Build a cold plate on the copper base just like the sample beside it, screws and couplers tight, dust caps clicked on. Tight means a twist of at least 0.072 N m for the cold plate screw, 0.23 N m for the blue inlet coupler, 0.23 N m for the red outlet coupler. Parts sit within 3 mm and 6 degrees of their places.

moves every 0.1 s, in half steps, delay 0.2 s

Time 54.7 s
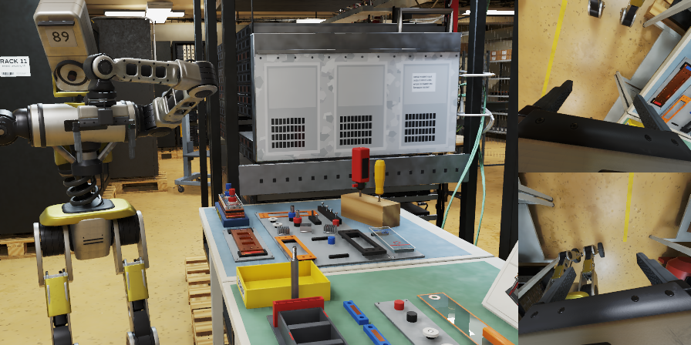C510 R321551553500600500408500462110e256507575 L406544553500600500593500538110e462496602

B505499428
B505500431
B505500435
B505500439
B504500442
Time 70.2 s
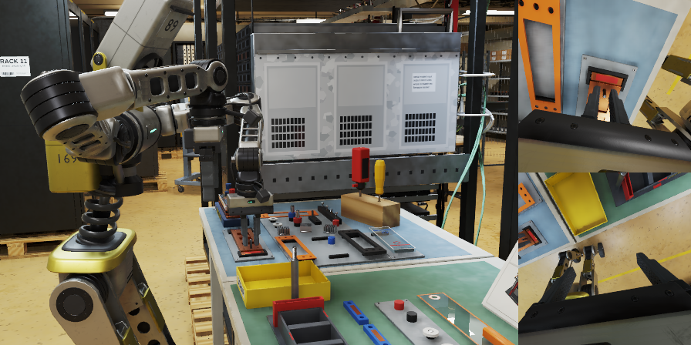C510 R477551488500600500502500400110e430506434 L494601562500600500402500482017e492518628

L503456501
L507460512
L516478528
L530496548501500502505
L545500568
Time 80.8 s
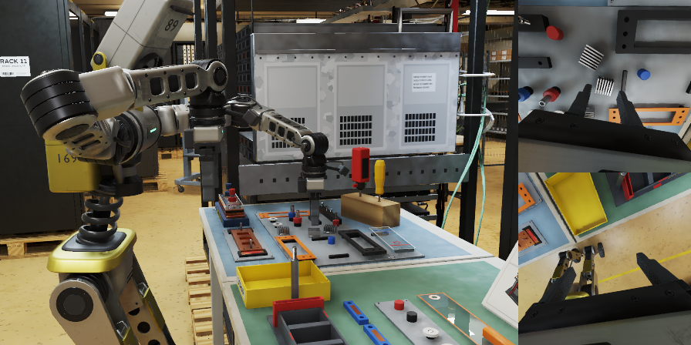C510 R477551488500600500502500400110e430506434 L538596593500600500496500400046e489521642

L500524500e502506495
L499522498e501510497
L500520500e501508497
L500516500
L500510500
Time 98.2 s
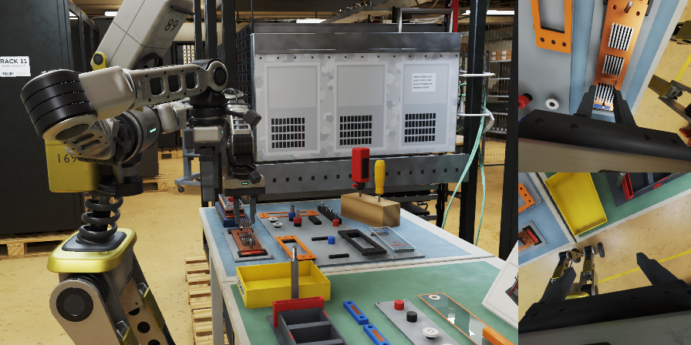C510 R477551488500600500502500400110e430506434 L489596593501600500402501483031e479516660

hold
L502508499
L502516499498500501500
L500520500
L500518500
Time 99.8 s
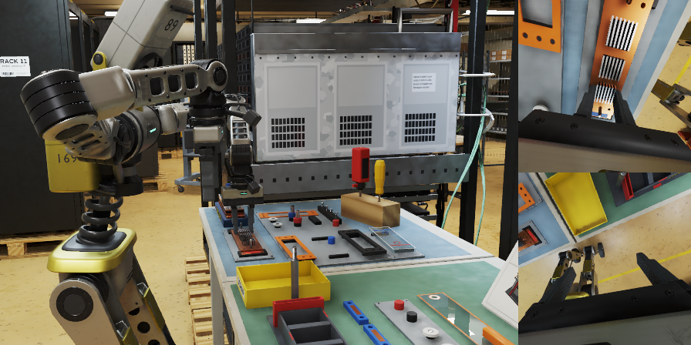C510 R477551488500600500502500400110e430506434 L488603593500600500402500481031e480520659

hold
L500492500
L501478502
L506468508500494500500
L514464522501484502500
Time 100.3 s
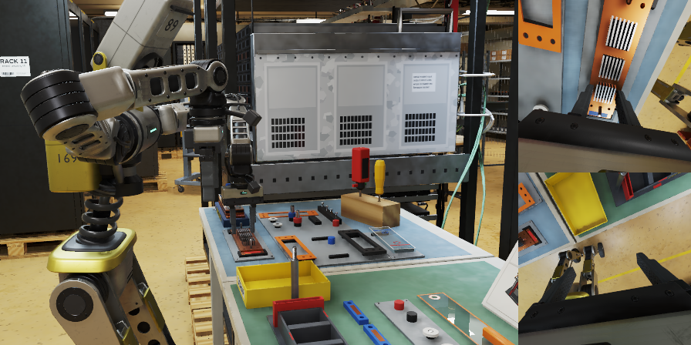C510 R477551488500600500502500400110e430506434 L488602593500600500402500481041e480520659

L525472544500470500531
L539486566500452500500e459492546
L550498585500438500500e450498552
L560502598500430500500e449504548
L562502604501424502500
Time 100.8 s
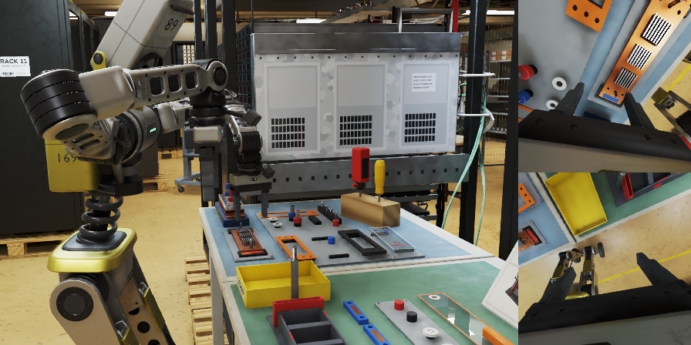C510 R477551488500600500502500400110e430506434 L495595605500600500411500454072e473516667

L563500606500424500500
L561500606502424499500
L563500606503424501500
L559500596502430499500
L550500585502440499500
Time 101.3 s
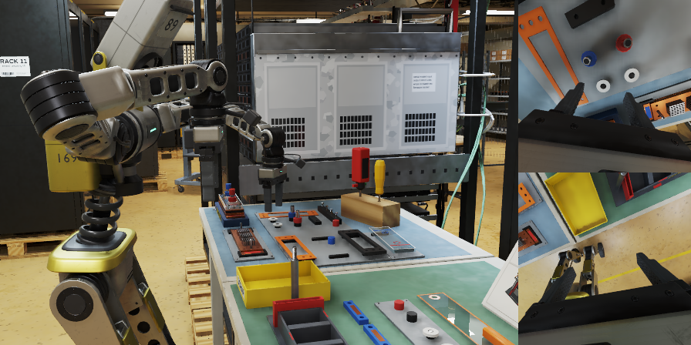C510 R477551488500600500502500400110e430506434 L513595634499600499465499406072e460518678

L537500565500454500500e502500499
L525500542500470500500e505494496
L516500521502484499500
hold
hold
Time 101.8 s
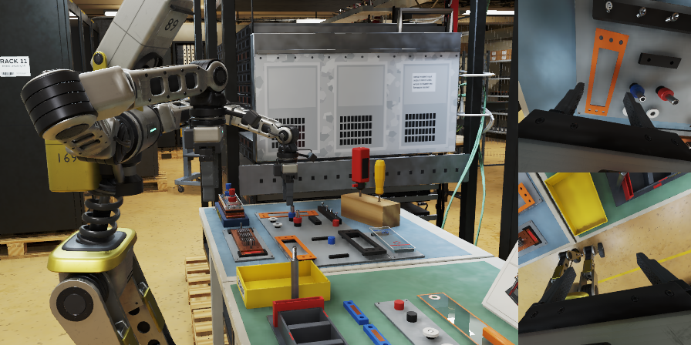C510 R477551488500600500502500400110e430506434 L523595652499600499509499400072e460519678

hold
L498514501
L496526502
L497534503501500497500
L499536503
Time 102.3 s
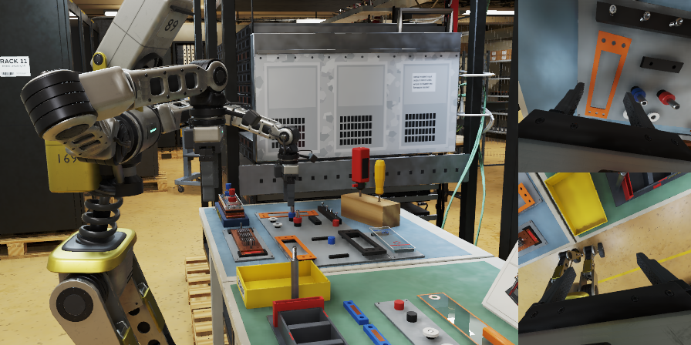C510 R477551488500600500502500400110e430506434 L523597652500600500510500401072e460519678

L498532501
L500524500
L500516500
L500510500
hold
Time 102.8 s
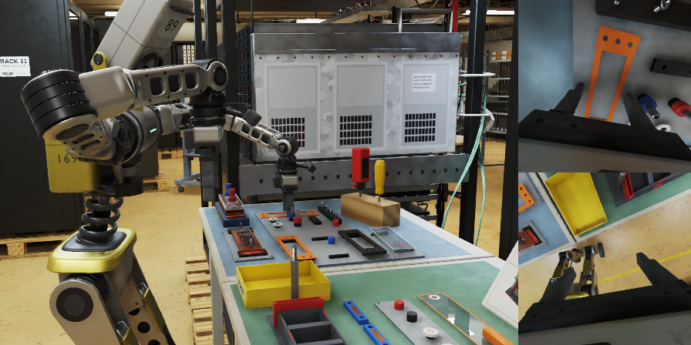C510 R477551488500600500502500400110e430506434 L523605653501600500510500401072e461523678

L500502500500500500460
L500502500500500500460
L500502500500500500460
L500502500501500502490
L500502500501500502490
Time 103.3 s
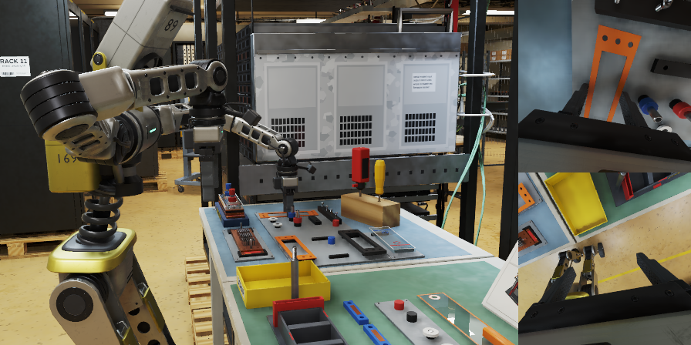C510 R477551488500600500502500400110e430506434 L523606653501600500510500401057e461523678

L500502500500500500490
hold
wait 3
L500482500
L499460498
L496432486500508500500
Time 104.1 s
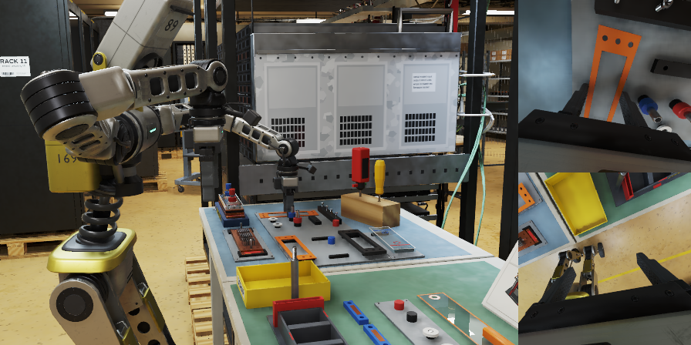C510 R477551488500600500502500400110e430506434 L523606653500600500510500401057e461523678

L489416470500518500500
L480416443500534500500
L472428416501552502500e507466491
L466456395501566502500e521472482
L461482380501574502500e536480472
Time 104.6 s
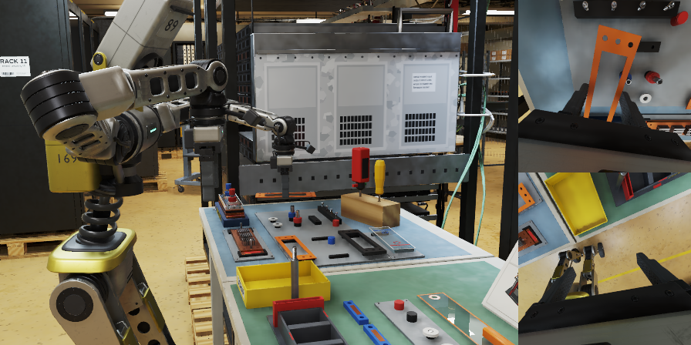C510 R477551488500600500502500400110e430506434 L519584640501600500484501401057e459515678

L459496374498578501500e543484464
L458502372498578501500
L459510374500578500500
L460522376500578500500
L463540390498568501500
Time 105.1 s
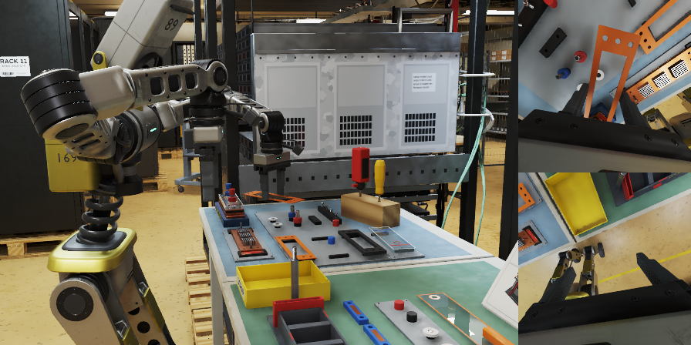C510 R477551488500600500502500400110e430506434 L509582610501600501427501432057e468511670

L469554409498556501500
L479552435498540501500
L488540462500524500500
L495520483500510500500e511504480
L498506496
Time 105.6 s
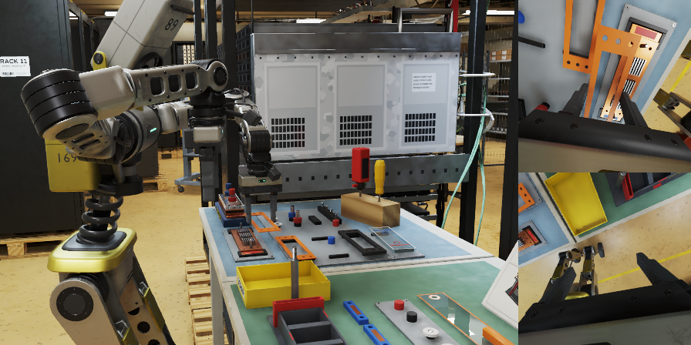C510 R477551488500600500502500400110e430506434 L500594585500600500402500479057e483516652

hold
hold
hold
L488500498
L476500495
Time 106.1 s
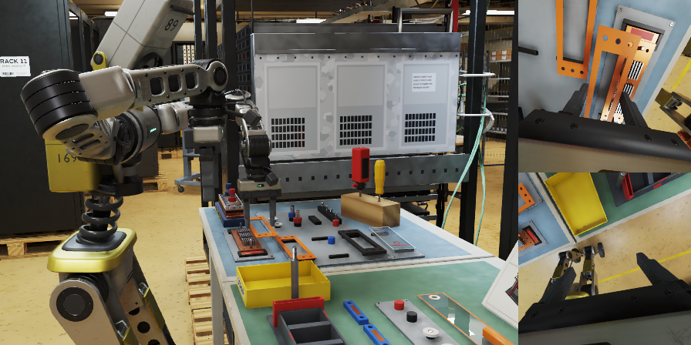C510 R477551488500600500502500400110e430506434 L500596584500600500402500481057e485516650

L466500493500502500500
L460502493
L467504495498500501500
L479506496
L490504498
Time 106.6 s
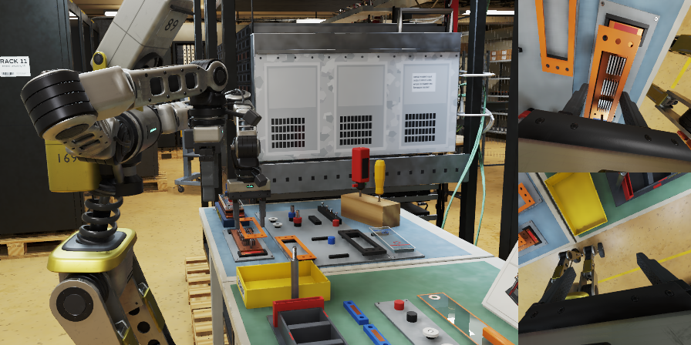C510 R477551488500600500502500400110e430506434 L492596582501600500402501482057e485516650

L496504500
L500506500
L500510500
L500516500
L500522500
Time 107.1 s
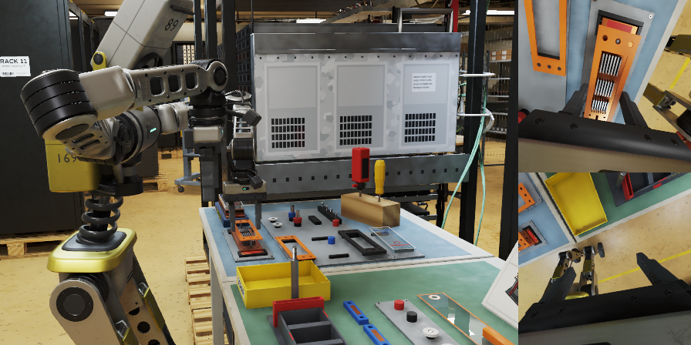C510 R477551488500600500502500400110e430506434 L490597582500600500402500482057e485517650

L500522500
L500520500
L500514500
L500506500
hold
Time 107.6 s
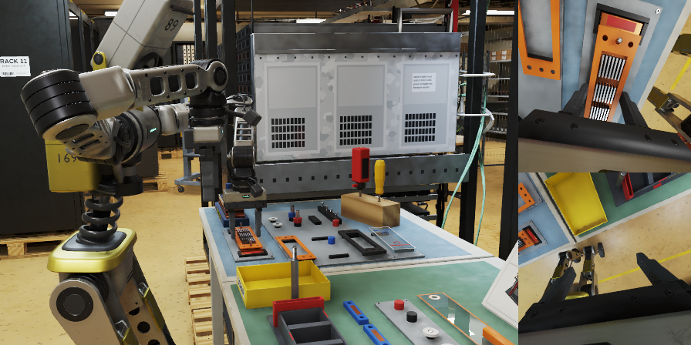C510 R477551488500600500502500400110e430506434 L490603582500600500402500482057e486520649

hold
L500500500500500500514
L500500500500500500511
hold
hold
L500492500
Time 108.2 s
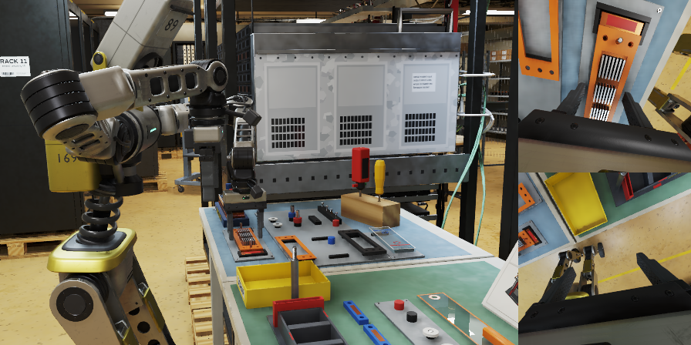C510 R477551488500600500502500400110e430506434 L490603582500600500402500482068e486521649

L500478500
L500468500500500500504
L500464500
L500472500
hold
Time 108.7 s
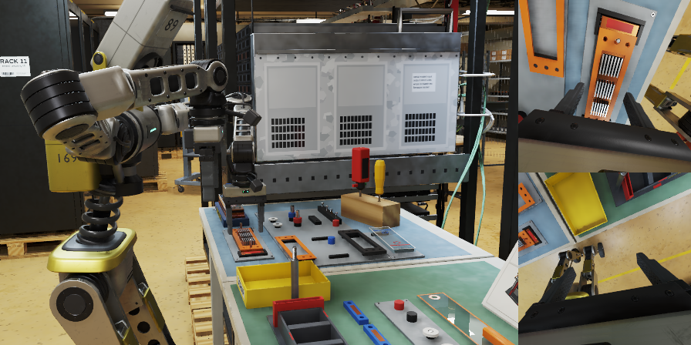C510 R477551488500600500502500400110e430506434 L490598582500600499402500482072e485519650

hold
hold
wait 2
B500500495
B500500482
B500500464
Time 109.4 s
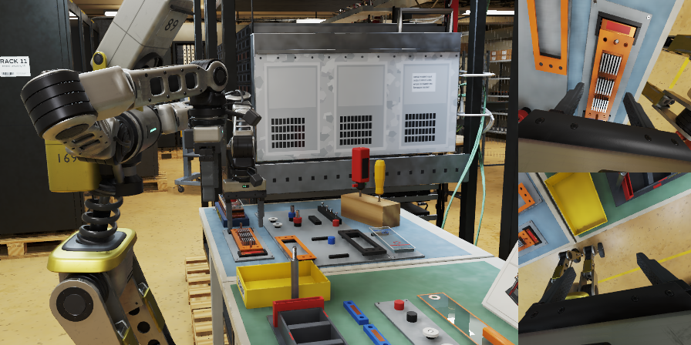C510 R477551488500600500502500400110e430506434 L490596582500600500402500482072e485517650

R499500498 B500500450
L501500497 B500500444
R497500499 B500500446
B500500455
R500500500 B500500472
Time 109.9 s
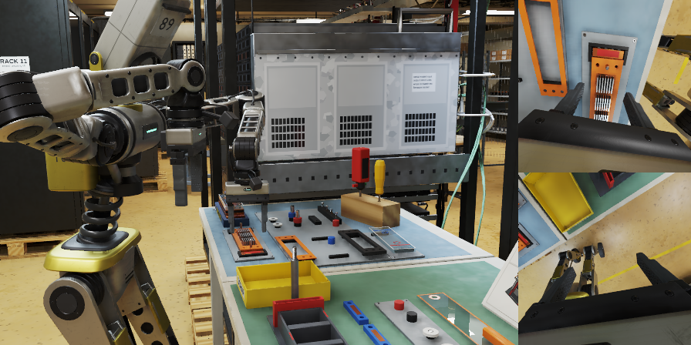C510 R466551478500600500488500401110e412506432 L492596570500600500400500496072e497517638

B500500490
R503500503 L499500503
Le499492498
R500500500
hold
